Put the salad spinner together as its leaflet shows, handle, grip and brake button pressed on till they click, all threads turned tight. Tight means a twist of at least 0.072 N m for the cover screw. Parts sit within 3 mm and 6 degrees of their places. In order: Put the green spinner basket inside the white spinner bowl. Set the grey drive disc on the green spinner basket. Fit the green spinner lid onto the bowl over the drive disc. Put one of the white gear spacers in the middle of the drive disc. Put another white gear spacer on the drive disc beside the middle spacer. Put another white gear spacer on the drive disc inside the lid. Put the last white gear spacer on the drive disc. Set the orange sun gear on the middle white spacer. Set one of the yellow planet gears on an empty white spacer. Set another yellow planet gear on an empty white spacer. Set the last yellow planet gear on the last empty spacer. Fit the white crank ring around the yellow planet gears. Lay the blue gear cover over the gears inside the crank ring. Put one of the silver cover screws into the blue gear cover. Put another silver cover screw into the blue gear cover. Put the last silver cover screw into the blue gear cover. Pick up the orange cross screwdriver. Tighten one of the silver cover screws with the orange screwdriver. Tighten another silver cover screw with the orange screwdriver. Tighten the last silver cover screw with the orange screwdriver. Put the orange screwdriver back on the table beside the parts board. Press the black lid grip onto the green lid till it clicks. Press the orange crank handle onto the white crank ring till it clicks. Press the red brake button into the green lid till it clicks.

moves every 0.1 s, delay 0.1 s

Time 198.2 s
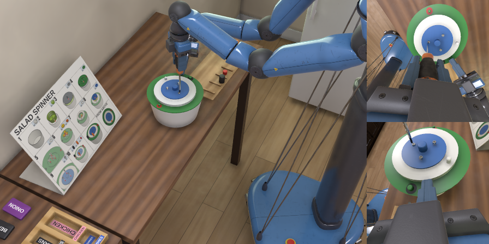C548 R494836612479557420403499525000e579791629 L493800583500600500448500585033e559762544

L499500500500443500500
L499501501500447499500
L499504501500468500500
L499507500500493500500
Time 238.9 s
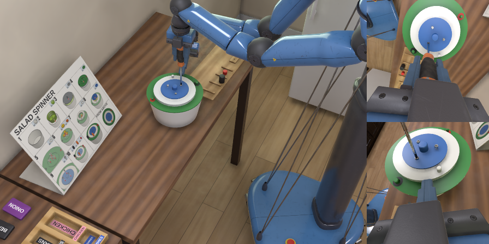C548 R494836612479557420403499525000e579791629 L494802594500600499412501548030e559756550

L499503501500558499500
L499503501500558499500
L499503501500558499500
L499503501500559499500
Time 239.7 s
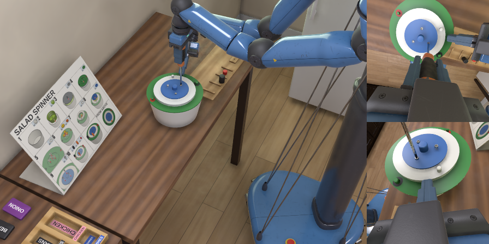C548 R494836612479557420403499525000e579791629 L494802595498600500562501579030e559757550

L500503500499512499500
L500503500499503499500
hold
L500503500500505499500
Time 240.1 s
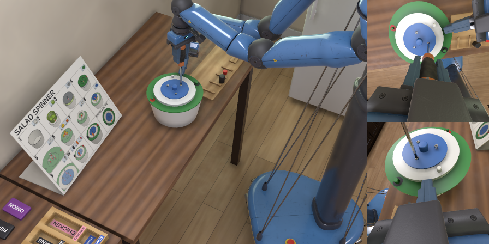C548 R494836612479557420403499525000e579791629 L494802595498600500576501565030e559757550

L500503500500522499500
L500503500500537499500
L500503500499529500500
hold
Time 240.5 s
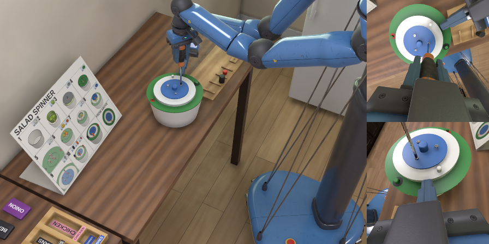C548 R494836612479557420403499525000e579791629 L494802595499600501593501537029e559757550

hold
L500503500500502499500
hold
hold
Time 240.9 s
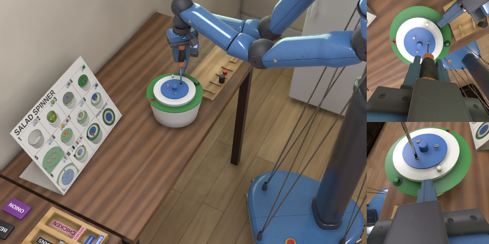C548 R494836612479557420403499525000e579791629 L494802595498600501594501533029e559757550

L500503500500497499500
L500502500499493499500
L500498500499495499500
L500493500
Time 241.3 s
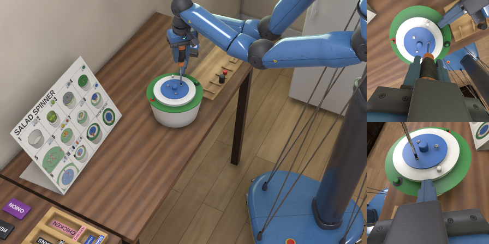C548 R494836612479557420403499525000e579791629 L494802595498600501593501538030e559757550

L499492500
L498494500500497500500
L497495499500484500500
L496494499501469500500
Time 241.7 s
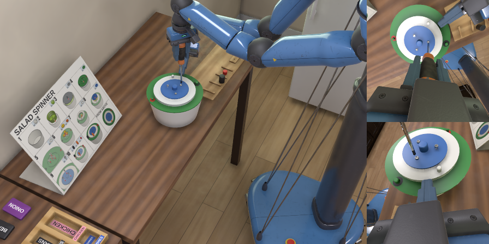C548 R494836612479557420403499525000e579791629 L494799595499600500590501543030e559756550

L494495499501456500500
L493496499501448499500
L492497499501445499500
L493498499501444499500
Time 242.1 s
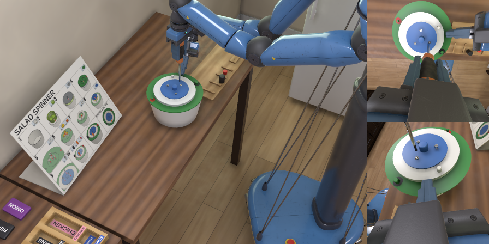C548 R494836612479557420403499525000e579791629 L492797594499600501542500591030e557753550

L493499499500444500500
L493499499500444500500
L493499499501444499500
L493499498501444499500
